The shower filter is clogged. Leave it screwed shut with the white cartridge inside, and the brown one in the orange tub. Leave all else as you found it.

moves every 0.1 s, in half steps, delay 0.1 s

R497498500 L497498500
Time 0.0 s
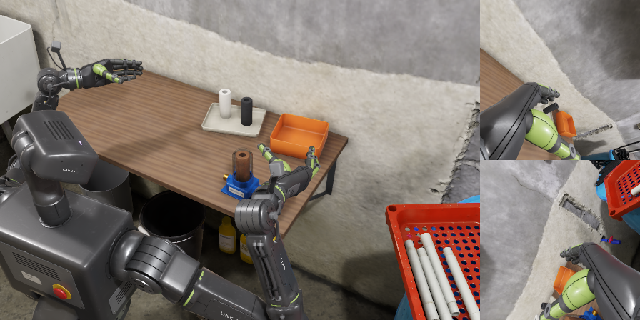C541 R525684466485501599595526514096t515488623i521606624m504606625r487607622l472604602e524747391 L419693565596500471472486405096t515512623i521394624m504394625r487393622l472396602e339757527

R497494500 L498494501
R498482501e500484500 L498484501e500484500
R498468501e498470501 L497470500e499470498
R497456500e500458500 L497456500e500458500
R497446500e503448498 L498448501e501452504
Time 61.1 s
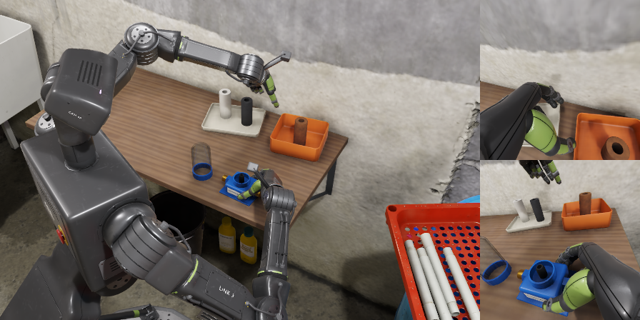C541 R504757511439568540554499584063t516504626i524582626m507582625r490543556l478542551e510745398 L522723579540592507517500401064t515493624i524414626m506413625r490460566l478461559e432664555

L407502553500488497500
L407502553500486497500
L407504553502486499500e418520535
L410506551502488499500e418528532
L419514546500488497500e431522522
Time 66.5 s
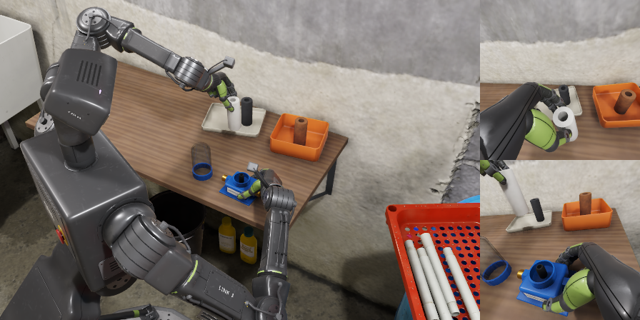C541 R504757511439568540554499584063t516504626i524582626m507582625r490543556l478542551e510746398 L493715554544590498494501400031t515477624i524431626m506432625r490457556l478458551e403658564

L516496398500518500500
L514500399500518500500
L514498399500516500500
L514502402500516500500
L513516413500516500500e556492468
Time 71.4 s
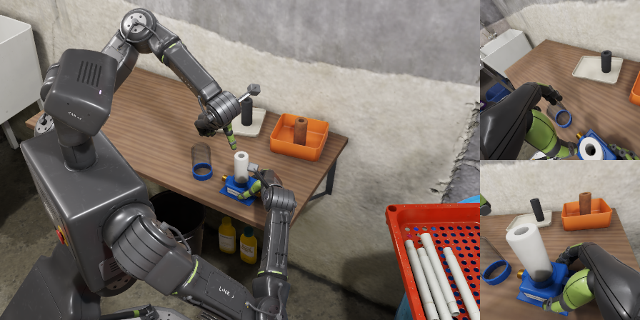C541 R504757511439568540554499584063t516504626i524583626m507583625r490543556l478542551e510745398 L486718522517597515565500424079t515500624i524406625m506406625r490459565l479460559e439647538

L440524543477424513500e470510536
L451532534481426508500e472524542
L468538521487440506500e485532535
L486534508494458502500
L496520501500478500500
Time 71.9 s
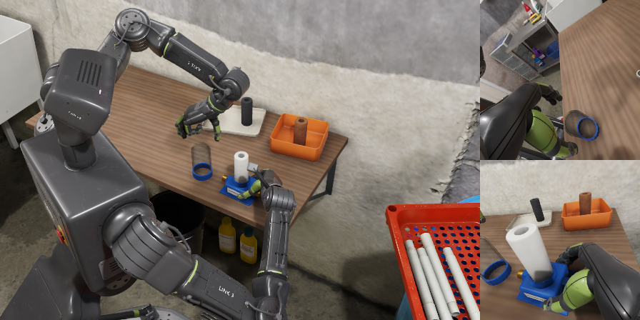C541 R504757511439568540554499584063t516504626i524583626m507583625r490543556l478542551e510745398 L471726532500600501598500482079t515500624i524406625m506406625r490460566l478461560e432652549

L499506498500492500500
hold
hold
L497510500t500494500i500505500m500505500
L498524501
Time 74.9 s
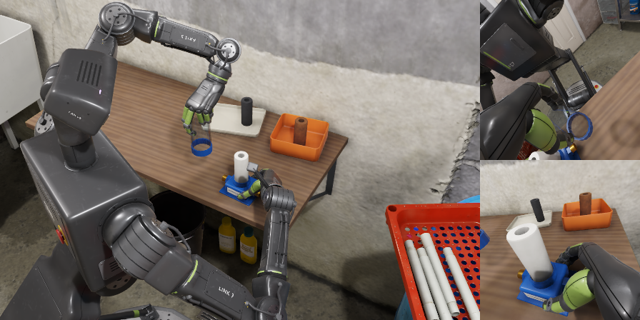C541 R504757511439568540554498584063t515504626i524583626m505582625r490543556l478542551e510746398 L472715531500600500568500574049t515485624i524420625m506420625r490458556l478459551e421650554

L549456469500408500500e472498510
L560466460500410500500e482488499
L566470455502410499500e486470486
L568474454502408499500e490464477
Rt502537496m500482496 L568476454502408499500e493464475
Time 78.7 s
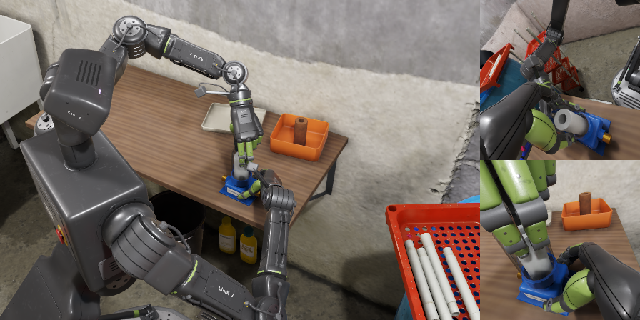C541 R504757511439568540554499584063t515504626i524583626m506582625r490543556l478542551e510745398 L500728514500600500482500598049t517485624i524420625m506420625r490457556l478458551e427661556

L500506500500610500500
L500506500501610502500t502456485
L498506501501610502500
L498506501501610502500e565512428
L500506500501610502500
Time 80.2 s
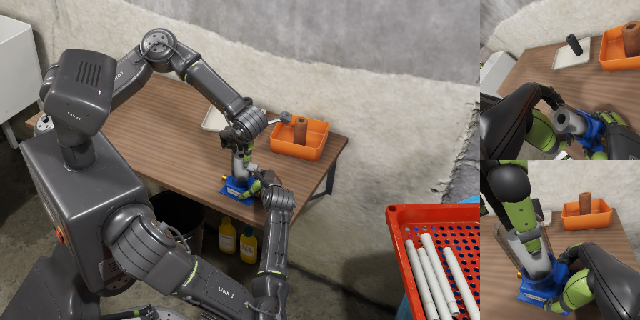C541 R504757511439568540554499584063t515504626i524583626m506583625r490543556l478542551e510745398 L501729513501600500526500403049t515485624i524420625m506420625r490457556l478458551e451657531

L497506502500608500500
L496506501500608500500
L496506501498610501500
L497506502498610501500
L496508501500610500500
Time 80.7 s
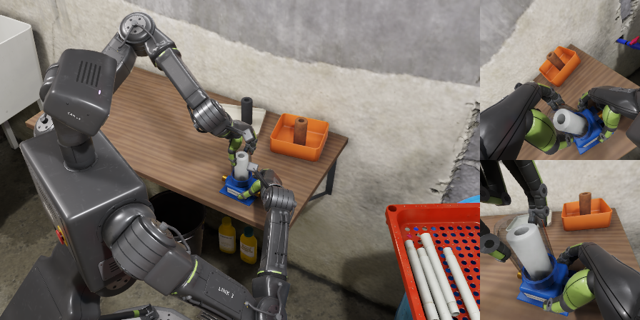C541 R504757511439568540554499584063t515504626i524583626m506583625r490543556l478542551e510745398 L500728513500600500439500421049t515485624i524421625m506420625r490457556l478458551e436654546

L496508501500606500500e425532563
L497506502498586501500e441526545
L497506502498564501500
Rt504537496 L498506501500536500500
hold
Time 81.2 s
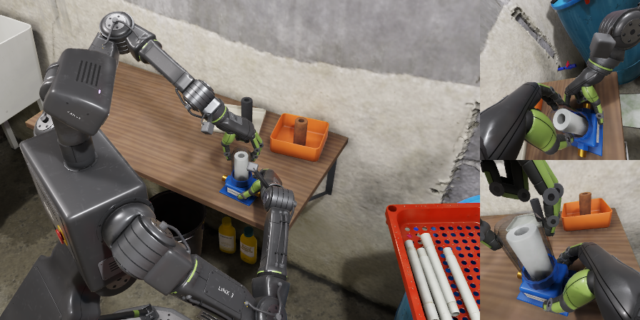C541 R504757511439568540554499584063t515504626i524583626m506583625r490543556l478542551e510745398 L500728514500600500400500497049t515485624i524421625m506420625r490457556l478458551e419660560

hold
Lt505456484
Lt504466491i498518497m500517496
Lt501488499i499506500m500506499
L497506500498498501500t500501500i500499500m500499500
L496508501498494501500t500503500i500497500m500497500
L496506501501490502500t500504500i500495500m500495500
L497504500501474502500t500511499i500489500m500490500r500502504l500502504
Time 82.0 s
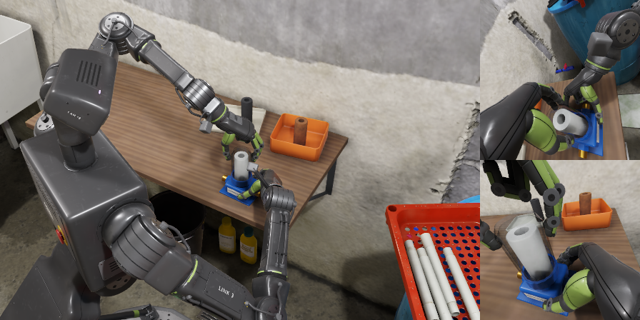C541 R504757511439568540554499584063t516504626i524583626m506583625r490543556l478542551e510745398 L500729514501600499400501497054t515488624i524419625m506418625r490457556l478458551e418661561

L498500501500452500500t500507500m500490500r500501504l500501503
L498496501502426499500t500503500i500497500m500497500r500502507l501502506e547472463
L499496498502406499500i500503500m500503500l501500503
L500496497502396499500t500498500i500504500r500501505l500500503
L500496500501396502500r500500502l500500502e578484431
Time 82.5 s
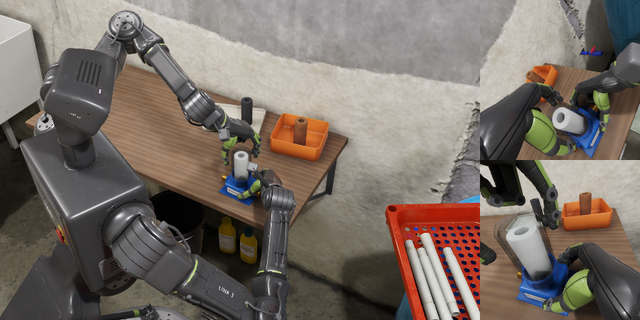C541 R504757511439568540554499584063t516504626i524583626m506583625r490543556l478542551e510745398 L500730514500600499416500446070t515495624i524411625m506410625r490460563l478460557e428656553

L500496500501396502500r500500502
L497496500503396500500
L497496500500396500500l501500501
L499498498500396500500
L499498498501398502500l501501501
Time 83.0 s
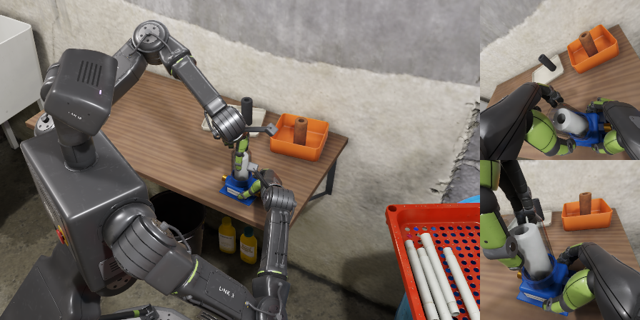C541 R504757511439568540554499584063t516504626i524583626m506583625r490543556l478542551e510745398 L500729514500600500498500400066t515494624i524413625m506412625r490460566l478460559e446656537

L499498498501398502500
L497498500502398499500e530550486
L498498501502398499500
L497498502500398500500
L498498501502398499500e507520499
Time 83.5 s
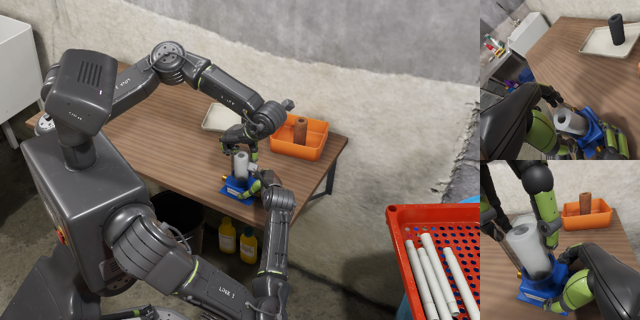C541 R504757511439568540554499584063t516504626i524583626m506583625r490543556l478542551e510746398 L500729513500600500576500435066t515494624i524413625m506413625r490460566l479461560e456666530

L498498501502398499500
L498498501500398497500e490510523
L497498502499398498500
L496496501500398500500
L497498500500396500500
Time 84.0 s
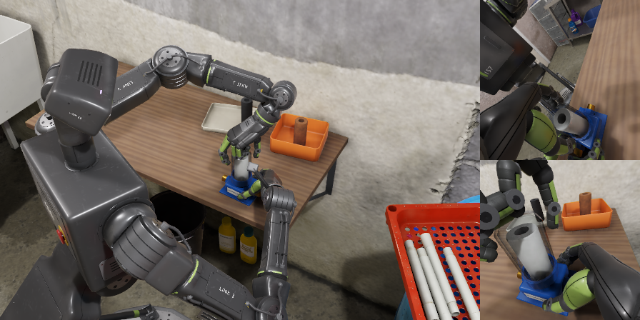C541 R504757511439568540554499584063t516504626i524583626m506583625r490543556l478542551e510745398 L500729514500600500594500535066t515494624i524413625m506413625r490460566l479461560e455670534

L497498500502396499500
L497496500502398499500
L496496501499398498500
L497498500499398498500
L497498500502396499500
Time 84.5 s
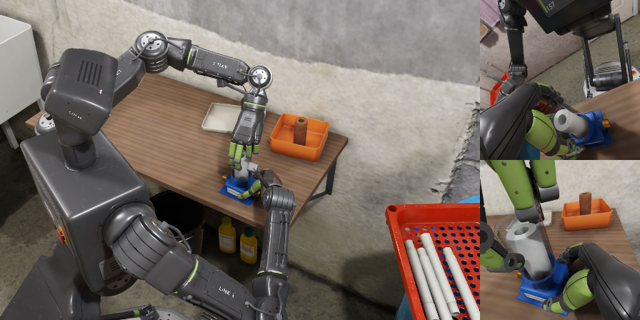C541 R504757511439568540554499584063t516504626i524583626m506583625r490543556l478542551e510745398 L500729514499600500524500597066t515494624i524413625m506413625r490460566l479461560e439668551

L497498500502396499500
L497498500502398499500
L496498498502398499500e452408475
L498496497502400499500
L499496498500416497500
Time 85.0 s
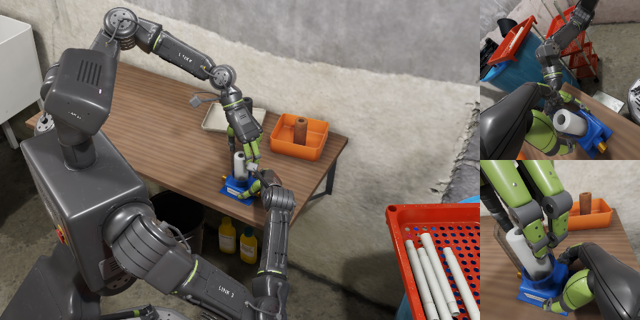C541 R504757511439568540554499584063t516504626i524583626m506583625r490543556l478542551e510745398 L500729514499600500433499574066t515494624i524413625m506413625r490460566l479461560e421651555

L500498500500438497500e508420420
L500498500500466500500
hold
hold
Lt500495500i500505500m500505500
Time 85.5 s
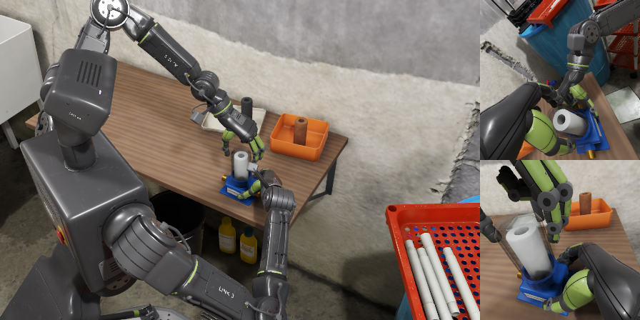C541 R504757511439568540554499584063t516504626i524583626m506583625r490543556l478542551e510746398 L500729513500600499406500534066t515494624i524413625m506413625r490460566l479461560e421634539

L500498500502504499500
Lt500495500i500505500m500505500
L500498500500502500500t500495500i500505500m500505500
L499498498500502500500i500505500m500505500
L499498498500504500500t500501500i500505500m500505500
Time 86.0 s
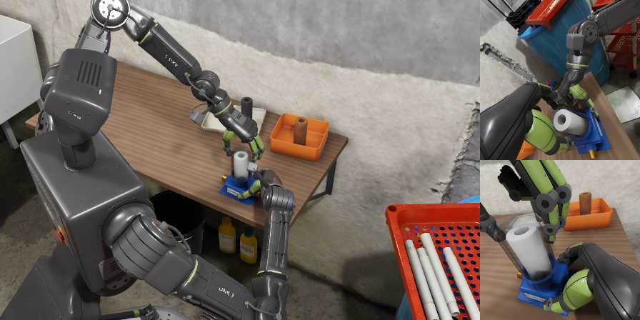C541 R504757511439568540554499584063t516504626i524583626m506583625r490543556l478542551e510745398 L501729514500600500407500536055t515489624i524419625m506419625r490460566l479461560e421634540

Lt501492500m500503500
L497498500500506500500t502474496i499511499m500510498r500499498l500499498
L497498500500522500500t503458489i498518497m499517495r500500497l500500497
Rt502537496 L499498498497542500500t504456486i498521495m499520493l501500497
L499498498497570500500t504455485i498524494m500523492r500500497l501500497
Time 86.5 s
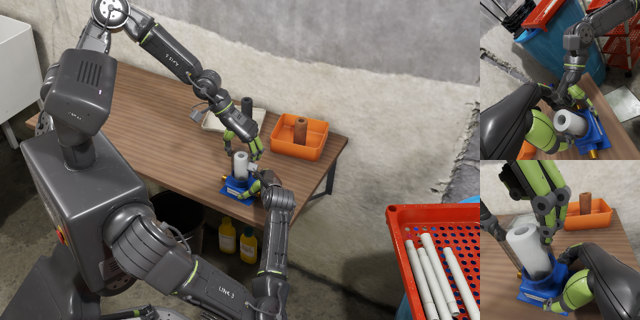C541 R504757511439568540554499584063t516504626i524583626m506583625r490543556l478542551e510745398 L501729513500600500410499544051t515487624i524421626m506421625r490460564l479461558e420638544

L500498500500594500500m500523493r500500497
L500498500499604498500l500500498
L500498497499608498500t503455485i497523495r500500497l500500498
L500498497499608498500
L500498497498608501500r500499497l500499498
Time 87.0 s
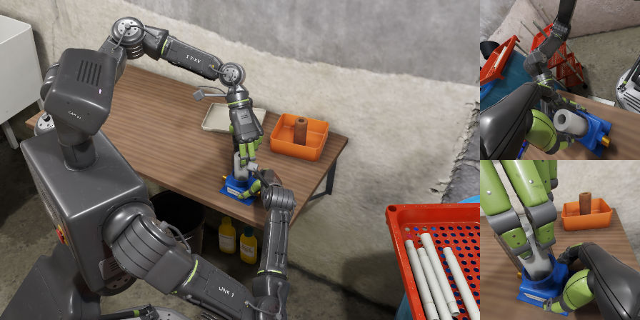C541 R504757511439568540554499584063t516504626i524583626m506583625r490543556l478542551e510745398 L500729514500600501473499596049t516486625i525422625m506421625r490460560l479461554e427664558

L500498497498608501500
L499498496500608500500e583516431
L499498496500608500500t502456485r500499499l500499499
L500498497500608500500e564498423
L500498497500608500500
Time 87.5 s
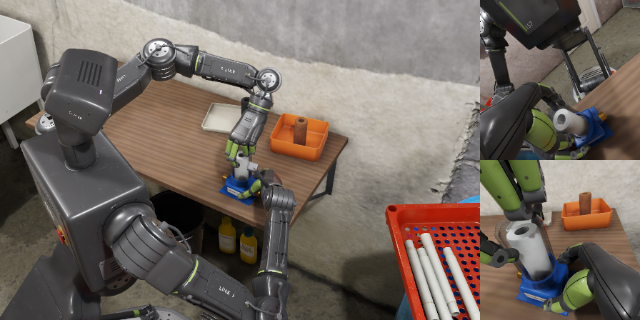C541 R504757511439568540554499584063t516504626i524583626m506583625r490543556l478542551e511746398 L500729514500600500567500575049t516486625i524421625m506421625r490459557l478459552e448672544

L500498497501608502500r499499499l500499499
L499498496501606502500
L499498498502606499500e514472463
L497498500502608499500
L497498500501608502500e496486498
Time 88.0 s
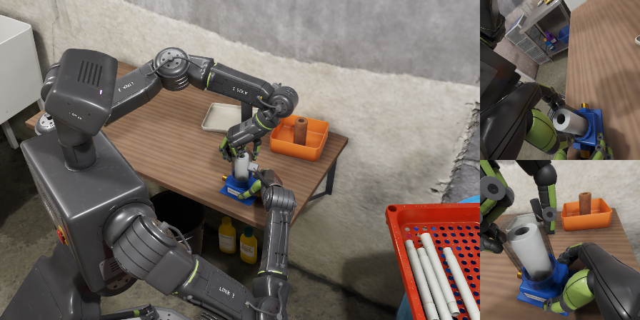C541 R504757511439568540554499584063t515504626i524583626m506583625r490543556l478542551e510745398 L501729514500600499600500494049t516486624i524421625m506421625r490458556l478458551e457669530

L499496498503608500500e488480507
L499496498502606499500e477448503
L497498500500606500500
L498498501500606503500
L498498501500606500500
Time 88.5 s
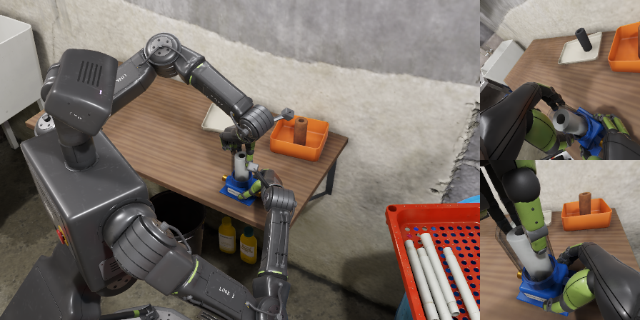C541 R504757511439568540554499584063t515504626i524583626m506583625r490543556l478542551e510745398 L501729513501600500539500408049t515486624i524421625m506421625r490458556l478458551e452659532

L498498501500606500500e448474547
L498498501500606500500
L497498500500602500500
L497498500500584500500
L498498501500562500500
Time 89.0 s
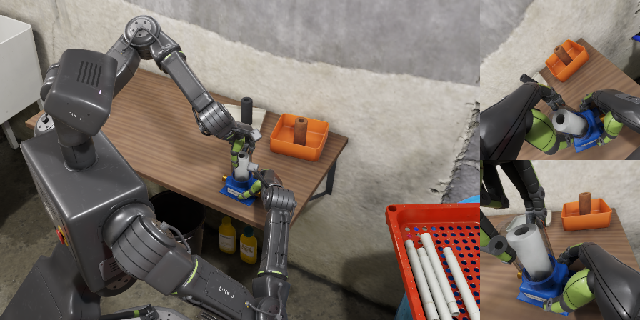C541 R504757511439568540554499584063t515504626i524583626m506583625r490543556l478542551e510746398 L501729513500600499452500412049t514486624i524422625m506421625r490458556l478458551e437655546

L498498501500532500500
L497498500502510499500
hold
hold
L498498501500498500500t502466491i498518497m500518495r500499500
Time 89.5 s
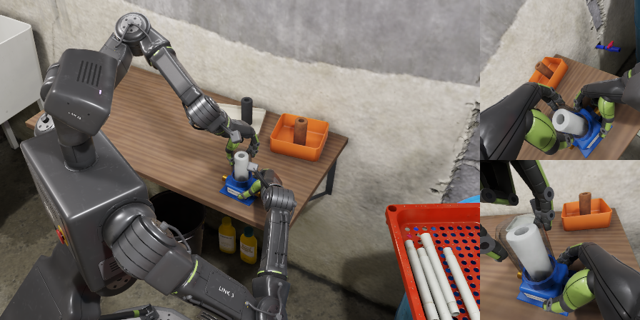C541 R504757511439568540554499584063t515504626i524583626m506583625r490543556l478542551e510746398 L501729513500600500422500437049t514486624i524422625m506421625r490458556l478458551e431656551

L498498501500496500500t500488499i499506500m500506499
L498498501500496500500t500501500i500499500m500499500r500501500
L497498500500492500500t500503500i500497500m500497500r500501500
L497498500500472500500t500504500i500495500m500495500
L499498498500450500500t501510499i499489499m500489499r500500503l501502504
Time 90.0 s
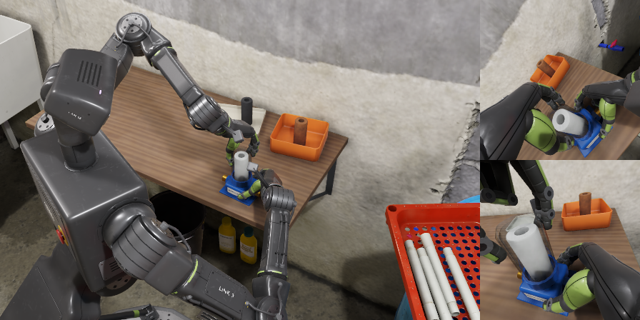C541 R504757511439568540554499584063t515504626i524583626m506583625r490543556l478542551e510746398 L500729514500600500426500432056t514489624i525419626m506418626r490458556l478458551e432656551

L499498498500426500500t501507500i499492500m500493500r500501504l500501503e553492450
L500498500502406499500t501503500i499498500m500499500r500501507l501502506
L499498498502398499500t500498500l500501503
L499498498500396500500r500500504l500500503
L497498500501396502500t500498500r500500502l500500502
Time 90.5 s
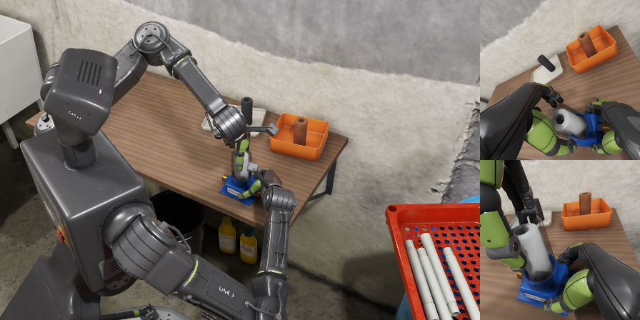C541 R504757511439568540554499584063t515504626i524583626m506583625r490543556l478542551e510745398 L501729513500600500497500400067t515495624i523412626m506413626r490460563l478460557e445656538

L497498500501396502500r500500502e539522456
L499498498502396499500e533544477
L498498501502396499500l501500501
L497500502500396500500
L497498502500396500500e511520494
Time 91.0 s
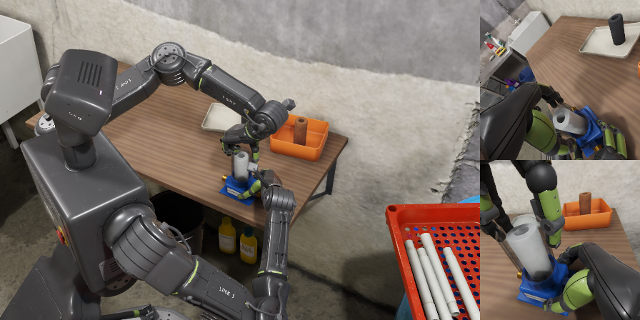C541 R504757511439568540554499584063t515504626i524583626m506583625r490543556l478542551e510746398 L501729513500600500576500435066t515494624i523413626m506413626r490459566l478461559e456666530

L497498502502396499500
L498498501502396499500
L497500500500398500500
L498498501500398500500
L497498502502396499500
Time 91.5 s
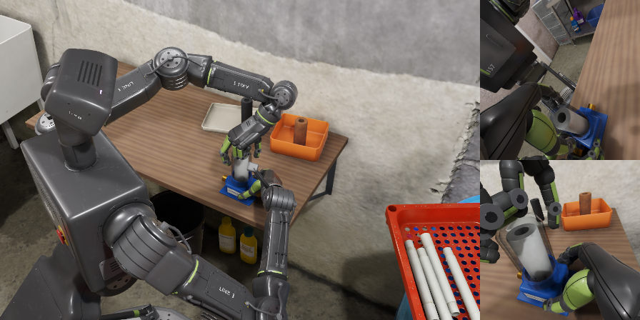C541 R504757511439568540554499584063t515504626i524583626m506583625r490543556l478542551e510745398 L501729513499600500593500537066t515494624i523413626m506413626r490459566l479460559e456671533

L496498501502396499500e446488564
L496498501500396497500
L496498501499394498500
L497498500499394498500
L497498500502396499500e421458542
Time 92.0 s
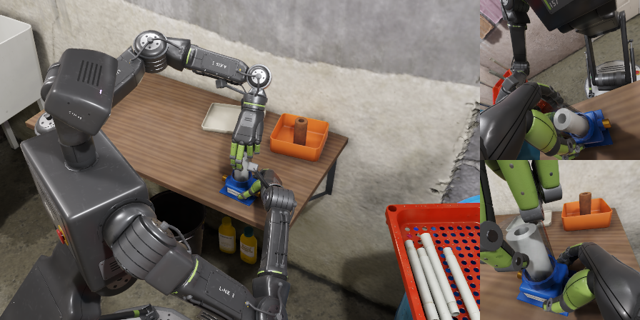C541 R504757511439568540554499584063t515504626i524583626m506583625r490543556l478542551e510745398 L501729514499600500519500598066t515494624i523413626m506413626r490459566l479460559e441668550

L497498500502396499500
L497498500502396499500
L496498498502396499500
L496500498502400499500
L498498497500416497500
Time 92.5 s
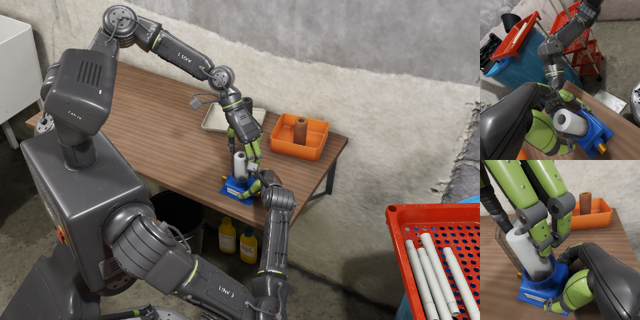C541 R504757511439568540554499584063t515504626i524583626m506583625r490543556l478542551e510746398 L501729514499600500429499571066t515494624i523413626m506413626r490459566l479460559e422652555

L499496498500438497500
L498498501500466500500
hold
hold
hold
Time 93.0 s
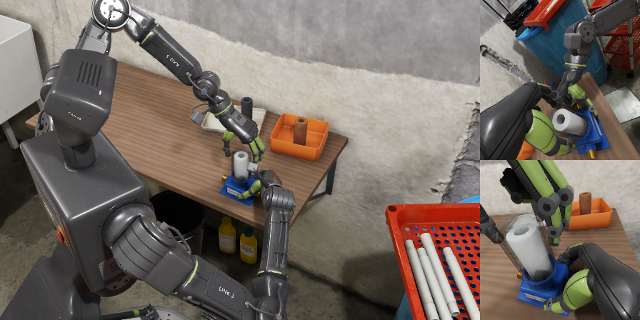C541 R504757511439568540554499584063t515504626i524583626m506583625r490543556l478542551e510746398 L501729514499600500408500539066t515494624i523413626m506413626r490459566l479460559e422635540

Lt500495500i500504500m500505500
L497498500500502500500
L498498501500504500500t500495500i500504500m500505500
Lt500495500i500504500m500505500
L497498500500502500500i500505500m500505500
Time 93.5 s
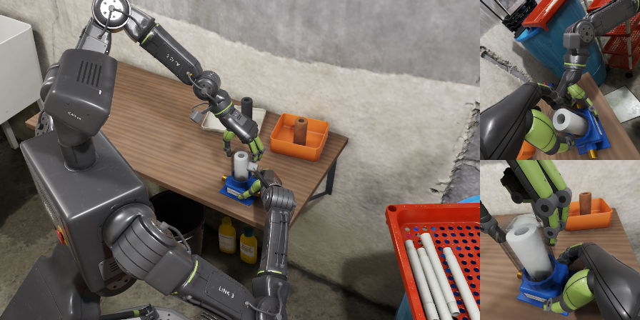C541 R504757511439568540554499584063t515504626i524583626m506583625r490543556l478542551e510746398 L500729514499600500408500540057t515489624i523417626m506418626r490459566l479460559e421636541

L497498500502504499500t500501500m500505500
Lt500493500m500504499
Rt504537496 L497498500500506500500t501476496i499511498m500511496r500500498l500500499
L498498497498522501500t502460489i499518496m500518494r500500497l500500497
L499498498498542501500t503456486i498521496m500522493
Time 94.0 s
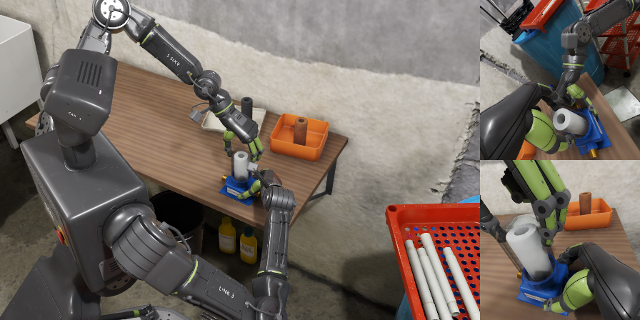C541 R504757511439568540554499584063t515504626i524583626m506583625r490543556l478542551e510746398 L500729514500600500410500543052t516487624i523420626m506421625r490459565l479460559e421637543

L499496498499572498500t504455485i498522495m500523493r500500497l501499498
L499496498499596498500r500500497l501499498
L500498500499606498500l501499498
L499496498497608500500r500500497l500500498
L499496496498608501500e579550471
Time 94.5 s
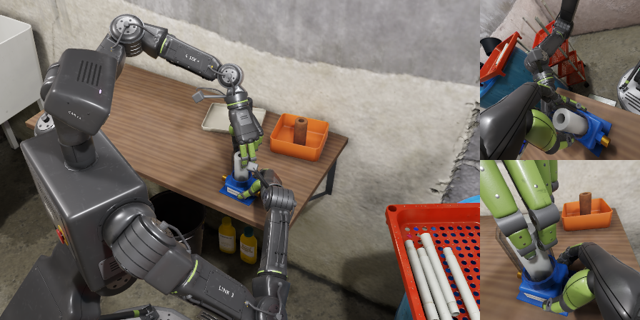C541 R504757511439569540554499584063t516504626i524582626m506582625r490543556l478542551e510746398 L500729514500600501459499591050t516486624i524421625m506421625r490460561l479459555e425660557

L499498496500608500500r500499497l500500498
L499496496499610498500
L498496497498610501500
L498496497500608503500t503456485r500499498l500499499
L498496497501608502500
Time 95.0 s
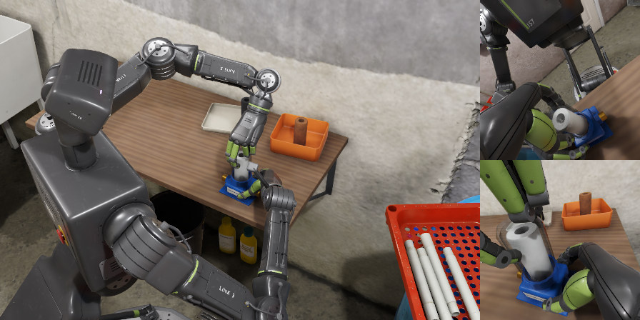C541 R504757511439568540554499584063t517504626i524583626m506582625r490543556l478542551e510746398 L501730514500600500564500576050t516486625i524421625m506421625r490459557l478459552e446671546

L498496497500610500500e547496434
L499496498500610500500
L497496500503608500500
Rt501537496 L497498500503608500500
L497498500503610500500
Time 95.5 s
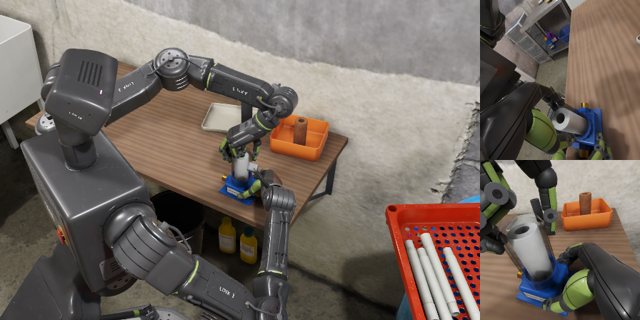C541 R504757511439568540554499584063t517504626i524583626m506582625r490543556l478542551e510745398 L501730514500600499599499486050t516485625i524421625m506421625r490458556l478458551e456671531

L497496500501608502500
L498498501501608502500e482464507
L497498502500608500500
L497498502500608500500
L498498501501606502500
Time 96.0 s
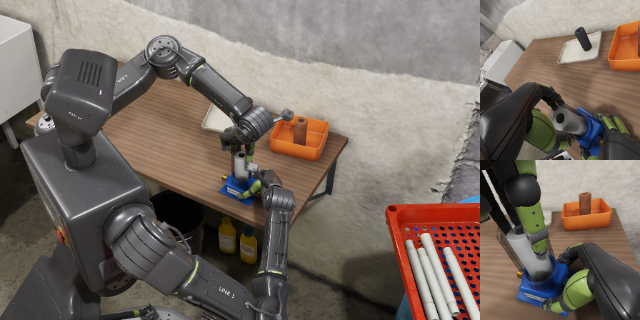C541 R504757511439568540554499584063t516504626i524583626m506582625r490543556l478542551e510746398 L501730514501600500548499412050t516486624i524421625m506421625r490458556l478458551e453662532

L498498501501606502500
L498498501500608500500
L498498501500608500500e435488559
L498498501500606500500
L498498501500606500500
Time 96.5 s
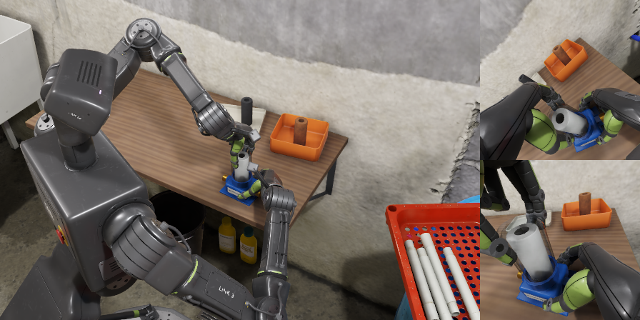C541 R504757511439568540554499584063t515504626i524583626m506582625r490543556l478542551e510746398 L500730514500600499442499419050t516485624i524421625m506421625r490458556l478458551e439658546

L498498501499606498500
L499498498499600498500e429524552
L499498498499594498500
L499498498500582500500
L499498498499568498500
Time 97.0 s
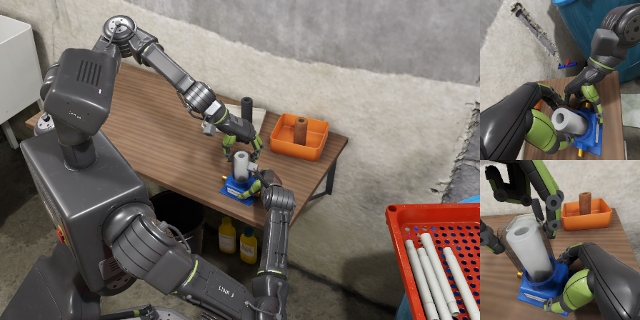C541 R504757511439568540554499584063t515504626i524583626m506582625r490543556l478542551e510745398 L500730514499600500400499499050t516485625i524421625m506421625r490458556l478458551e420663561

L499498498499544498500
hold
L499498498502504499500
hold
Lt502458486i498521496m500522493r500499500l500500499
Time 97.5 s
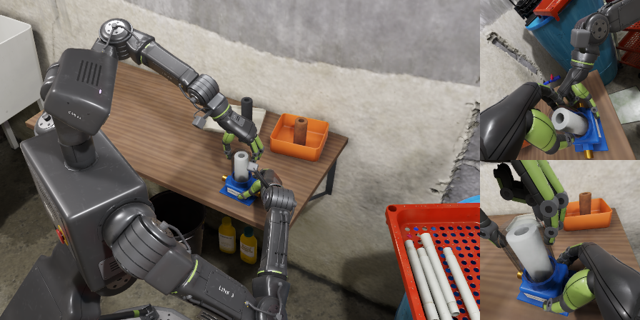C541 R504757511439568540554499584063t515504626i524583626m506582625r490543556l478542551e510745398 L500730514500600500403500525050t516485624i524421625m506421625r490458556l478458551e416666564

Lt500479496i499510499m500511498
L499496498499498498500t500501500i500499500m500500501r500501500l500500501
L499498498499496498500t500502500i500498500m500498500r500501500l500500501
L499498498500494500500t501504500i500496500m500496500
L497498500501482502500t501510499i500490500m500490499r500501502l501501502
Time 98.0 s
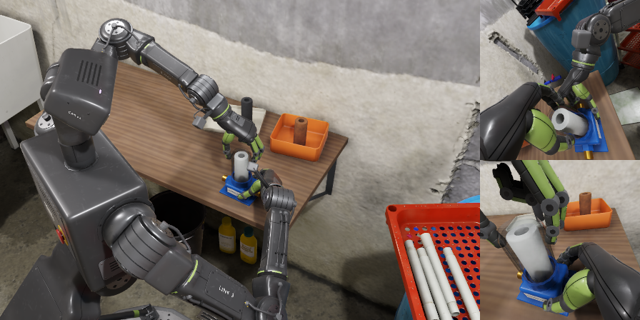C541 R504757511439568540554499584063t515504626i524582626m506582625r490543556l478542551e510745398 L500730514500600500403500523054t515488625i524419625m506419626r490458556l478458552e416666564

L498498501500462500500r500501504l501502503e513480487
L500498500500438500500t499504500i500498500m500497500l501503504e526492487
L499498498500416500500t499498500r500501506l501502503
L499498498502402499500l501501503
L502496499502394499500m500501500r500500504
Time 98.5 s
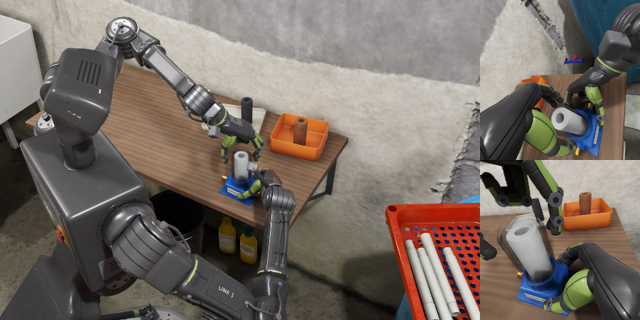C541 R504757511439568540554499584063t515504626i524582626m506582625r490543556l478542551e510745398 L500730514499600499405499470068t515495624i524413625m506412626r490460562l479462556e422664561

L499498498502392499500l500500502
L499498498503392500500r500500502e581480428
L499498498501390502500l500500501
L497498500501390502500l500499501e566500432
L497498500501392502500
